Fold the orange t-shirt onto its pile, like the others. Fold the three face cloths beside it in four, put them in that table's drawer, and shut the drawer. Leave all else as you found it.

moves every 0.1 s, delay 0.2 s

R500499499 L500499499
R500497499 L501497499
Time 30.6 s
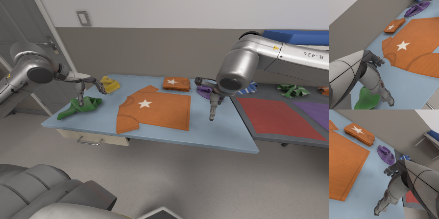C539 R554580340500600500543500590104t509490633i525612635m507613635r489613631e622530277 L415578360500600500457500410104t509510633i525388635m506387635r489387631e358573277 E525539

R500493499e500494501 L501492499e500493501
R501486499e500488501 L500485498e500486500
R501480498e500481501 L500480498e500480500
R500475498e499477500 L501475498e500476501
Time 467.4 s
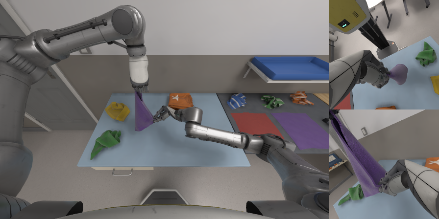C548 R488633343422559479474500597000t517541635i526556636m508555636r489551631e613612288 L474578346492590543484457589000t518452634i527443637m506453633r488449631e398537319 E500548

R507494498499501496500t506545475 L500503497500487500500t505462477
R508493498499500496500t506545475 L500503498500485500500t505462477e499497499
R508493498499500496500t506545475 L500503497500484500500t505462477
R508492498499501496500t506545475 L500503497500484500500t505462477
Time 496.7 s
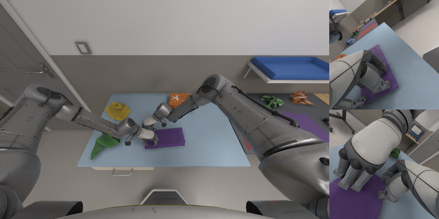C548 R475680349501600495400501491028t515528634i525572636m506572635r489573631e553568328 L478681326501600495401500490027t515471634i524427635m506428635r489427631e393571313 E500548

L501503499m501499500
R501501499 Lm501499501
Li501499501
Rm501502501
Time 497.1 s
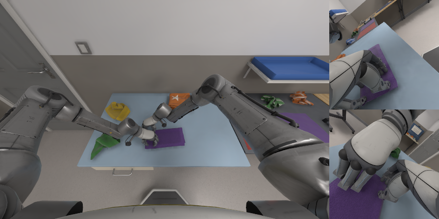C548 R475681350501600495400501491028t515528634i525572636m506572635r489573631e553569328 L478682326501600495401500490027t515471634i524428635m507428635r489427631e393572314 E500548

Ri500501500 Lm500498501
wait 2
R502501499t500503501i500496500m500497501r500497500 Lt500497500i500504500m500503500r500503500
R503501499t501504500i500495500m500495500r500495500 L502502499t501496500i500506500m500504500r500505500
R504501499t501505500i500494500 L503502499m500504500
R504501499t501506500i500494500m500495500r500495500 L503502499t501496500i500506499m500504500r500505500
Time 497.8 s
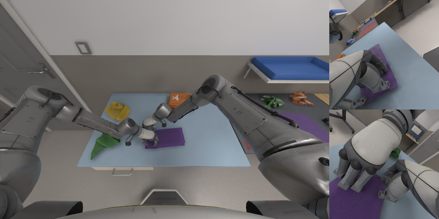C548 R475681350501600495400500491025t515530634i525571636m507571635r489572631e553569329 L478682326501600495401500490025t515470634i525429636m507429635r489428631e393572314 E500548

R504501500i500494500m500495500r500495500 L503502498t501496500i500506500m500504501r500505500
R504502500t501505500i500493499r500495500 L503502498t501495500i500506500m500504501r500505500
R505502499t501506499i500493499m500495500r500495500 L504503499t501494500i499505500m500504501r500505500
R505502499i500493499m500495500r500495500 L504503499t501493500i499507500m500505500r500505500
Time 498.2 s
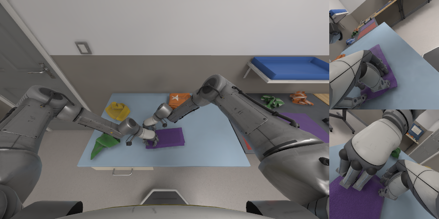C548 R476681350501600495400500491014t516535635i525565636m507565635r489565631e554569329 L479682326501600495401500490017t515469635i525436636m507434635r489435631e394572314 E500548

R505502499t501505500r500495500 L503502499t501497499i500507499m500505500r500505500
R505502500i499494500m500495500r500495500 L503502499i500507499m500505500r500505500
Rt501505500i499494500m499495500r500495500 L503503499i500508499m500505500r500505500
R503502499i499492499m499497500r500495500 Lm500506500r500505500
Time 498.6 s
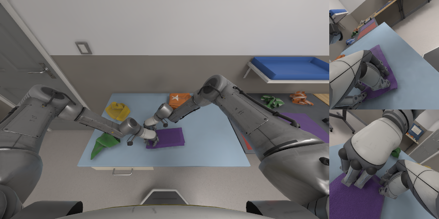C548 R477681350501600495400500491007t516538634i525560636m507561635r489560631e555569329 L480681327501600495401500490013t515469636i525441636m507439636r489440631e395572315 E500548

Ri499495498r500494500 Lm500503500r500505500
Rt502514496i499491497m500496498 Lt502486497i498504498m500503498r500504500
Rt503521493i497488495m500494497 L500502498t502479495i498506497m500505497
Rt503526490i497486494m500492496 Lt503474492i497508496m499506496
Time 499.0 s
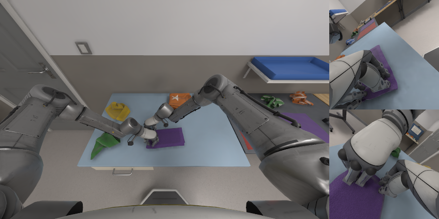C548 R477681350501600495400500491004t516537636i525556636m506559636r489553632e555569329 L481681327501600495400500490008t515470635i525449635m507443636r489447632e395572315 E500548

Rt503526491i497487495 Lt502479493m499506498
Rt503526491m499493497 L501502499t502479493i499504498
R502502499t503526491 Lt502480493m500506498
Rt503526491i496487495m499492497 L500502499t502479493
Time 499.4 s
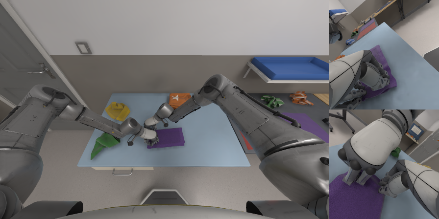C548 R477681350501600495400500491002t516538635i526555636m507559635r489551631e555569329 L481682326501600495400500490000t516463634i522455632m506444635r489448632e395572315 E500548

Rt503526491 Lt502479493i499505498m500507498
Rt503526491 Lt502479493
Rt503525491 Lt502479493
Rt503525490 Lt502479493
R502501499t503525490 L501501499t502479493
R503498499500500501500t503525490 L501498499500500501500t502479493
R504493499t503525491 L502493499t502479492m500508496
R505489499500501502500t503525491 L504488499499499502500t502479492
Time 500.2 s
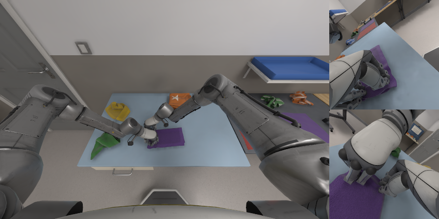C548 R478681350501600495400500491002t517539635i525556636m507558636r489551631e556569329 L481681327501600495400500490000t516462634i524454633m506444636r489448632e396571316 E500548

R505485500t503525491 L505484499t502479493
R504484499500500502500t503525491 L505483498500500502500t502480493
R504485499500500502500t503525491 L503485499t502480493
R503489499t503525491 L503489499500500501500t502480493
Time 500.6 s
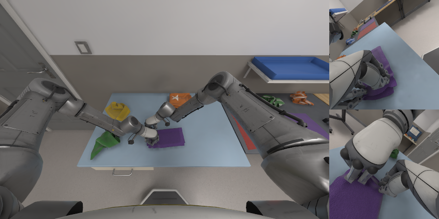C548 R479676350499600495400498492001t517539635i525556636m507557636r489551631e560565329 L482676326499600495401498489000t517460634i524453633m508444636r489448632e398564318 E500548

R502494499500500501500t503525491 L502493500t502480493
R501497499t503525491 Lt502480493m498509496
Rt503525491 Lt502480493
Rt503525491 Lt502480493
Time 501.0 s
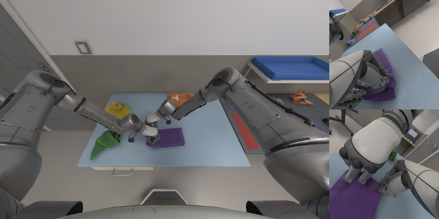C548 R480672350497600495400496492001t517539635i525556636m507558636r489551631e563563329 L483672326497600495401497490000t517460634i524452633m508443636r489448632e399560319 E500548

Rt503525491 Lt502480493
Rt503525490 L501499498t502480493
Rt503525490 Lt502480493
Rt503525490 Lt502480492
R500500499t503525491 L500500499t502480492
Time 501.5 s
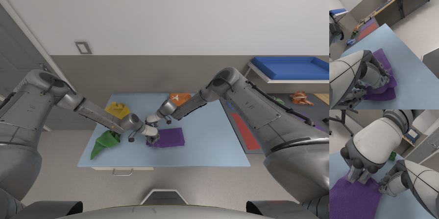C548 R480672350497600495400496491001t517539635i525556636m507558636r489551631e563563329 L483672326497600495401497490000t517459634i524452634m506444636r489448632e399560319 E500548

R497504499500500499500t503525491 L496505499t502480492
R492509498500500498500t503525491 L492510499500500499500t502480492
R489512498501500497500t503525491 L489514498500500498500t502480492
R489513498t503525490 L488513498501500498500t502480492
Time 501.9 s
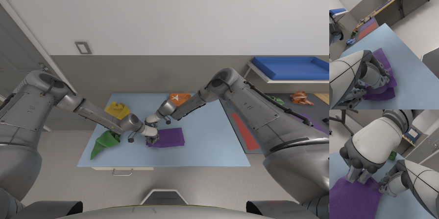C548 R478674350497600494400497491001t517539635i525556636m507558636r489551631e561564329 L482674326497600494401497490000t517459634i525452634m506444636r489448632e398561319 E500548

R493508499t503525490 L492508498t502480492
R499502499500500499500t503525490 Lt502480492
Rt503525491 L501500499500499500500t502480492
Rt503525491 Lt502480493m500509496
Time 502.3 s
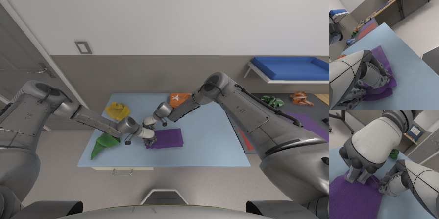C548 R475678350500600495400500491001t517539635i525556636m507557636r489551631e556567329 L478678326500600495401499490000t517459634i525452634m506444636r489448632e394567315 E500548

Rt503525491 Lt502480493
Rt503525491 Lt502481493
Rt502518494i498492497m500498498r500505500 Lt501487495i499501499m500504497r500496500
Rt500503497i500505499m500507499r500514501 Lt499500498i501489501m501493498r500488501
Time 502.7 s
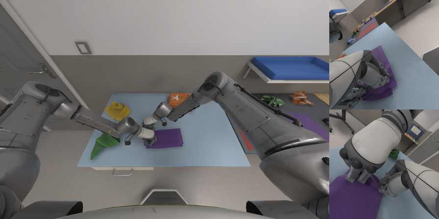C548 R475678350501600495400500491001t517539635i525556636m507557636r489551631e554566329 L478679326500600495401499489000t517459634i525452634m506444637r489448632e393568314 E500548

Rt499491499i500513501m500514500r500518500 Lt498510500i501480502m501483500r500485500
Rt498489499i499512498m500514500 Lt498513500i500479500m500483499r500482501
Rt498487500i500515499r500510499 Lt498512501i499480500r500489499
Rt499494500i500508499r500506500 Lt499505500i499491500m500496499
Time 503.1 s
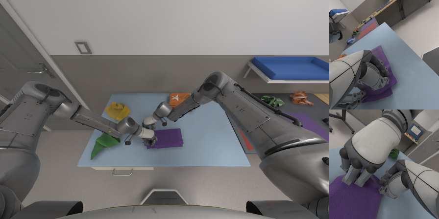C548 R475678350501600495400500491018t516534634i525566636m507569635r489567631e554566329 L478679326500600495401499489017t516466634i525435635m507430636r489433632e393568314 E500548

Rt500499500i500504500 Li500498500m500501500
Rm500499500 Lm500501500
hold
hold
hold
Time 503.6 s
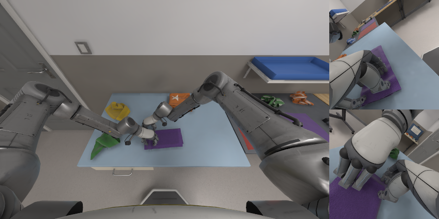C548 R475678350501600495400500491028t515529634i524573635m507572635r489573631e554566329 L478679326500600495401499489028t515472634i525427635m506427635r489427631e393568314 E500548

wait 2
R501490499 L503490500500501500500
R503481500 L505481501
R506480501500500501500 L509480502
R510485502 L513485502
R516491502 L521490502500501501500
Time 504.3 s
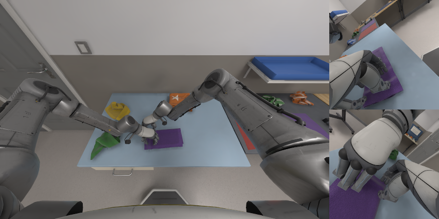C548 R476675350501600495400500491028t515529634i524573635m507572635r489573631e555563329 L479675326500600495401500490028t515472634i525427635m506427635r489427631e394564315 E500548

R522494503500501500500 L527494503500501502500
R528496503 L533497503500501502500
R533497503 L538497503500500502500
R536498503 L540497503500500502500
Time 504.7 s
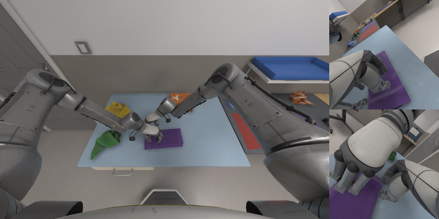C548 R483670351500600495400500492028t515529634i524573635m507572635r489573631e564558330 L488670328498600495400498491028t515472634i525427635m506427635r489427631e405559322 E500548

R537498503500501500500 L541498503500501502500
R536499503 L540498503500501502500
R534499503 L538499503500500502500
R533500503 L536500503500500502500
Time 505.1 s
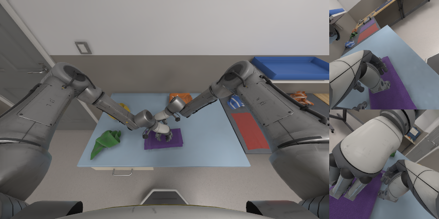C548 R497669353500600495400499493028t515529634i524573635m507572635r489573631e576557329 L504670329495600494400495492028t515472634i525427635m506427635r489427631e423557328 E500548

R532502503 L534501503500501502500
R532504503 L533503503501501502500
R532506503 L533505504
R533508503 L533508504500500501500
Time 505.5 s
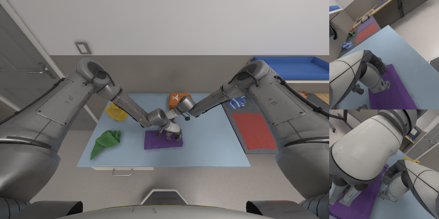C548 R511670355500600495400499493028t515529634i524573635m507572635r489573631e585557327 L519671331492599493401491493028t515472634i525427635m506427635r489427631e441555330 E500548

R531508503 L531508503500501502500
R525507502 L525507502
R518505502 L518505501
R509502500 L509502500
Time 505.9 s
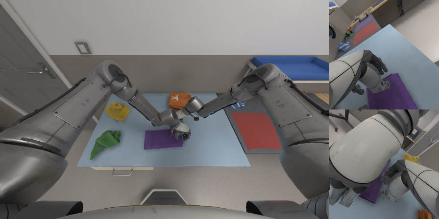C548 R525674356500600495400499493028t515529634i524573635m507572635r489573631e592559324 L533674333489599493401488494028t515472634i525427635m506427635r489427631e456558329 E500548

hold
hold
hold
hold
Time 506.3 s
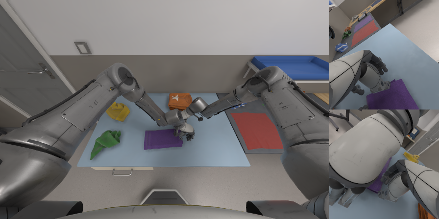C548 R528675357500600495400499493028t515529634i524573635m507572635r489573631e593559324 L536675333489599494401488494028t515472634i525427635m506427635r489427631e458559329 E500548

hold
R499499499 L498499499
R498499499
L498499499
